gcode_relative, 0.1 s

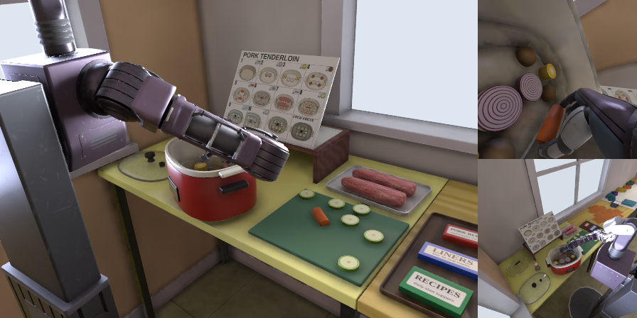R 466 -87 93, 35 -20 -91, 49 87 0, 43, tips 13 2 105, 13 77 106, 5 38 53, -9 35 47, -18 35 43. Base. Camera -389 -758 628, 73 54 -43, 56 -82 -8

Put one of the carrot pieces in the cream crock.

G91 G1 X-0.3 Y-0.3 Z-6.8 A0.0 B0.0 C-0.2 S27.9
